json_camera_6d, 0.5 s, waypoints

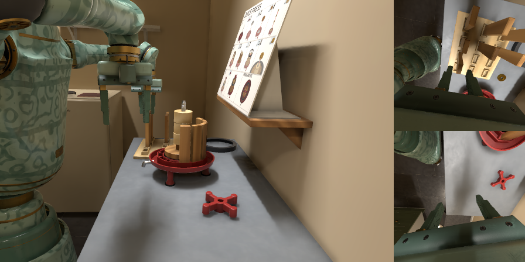R -156 -28 624, 1 99 13, 92 -6 39, 76. L -191 -79 1082, -3 97 23, 100 2 5, 32. Base. Camera 362, 4 -97 -24
{"right": {"position": [-0.156, -0.028, 0.624], "rotation": [-0.390, -0.119, 0.913, 0.921, -0.057, 0.386], "gripper": 0.076}, "left": {"position": [-0.191, -0.079, 1.082], "rotation": [-0.039, -0.234, 0.972, 0.999, 0.021, 0.046], "gripper": 0.032}, "base": [0.000, 0.000, 0.000]}

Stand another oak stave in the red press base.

{"right": {"position": [-0.156, -0.028, 0.624], "rotation": [-0.391, -0.118, 0.913, 0.921, -0.057, 0.386], "gripper": 0.076}, "left": {"position": [-0.192, -0.047, 1.089], "rotation": [-0.036, -0.240, 0.970, 0.999, 0.027, 0.043], "gripper": 0.032}, "base": [0.000, 0.000, 0.000]}
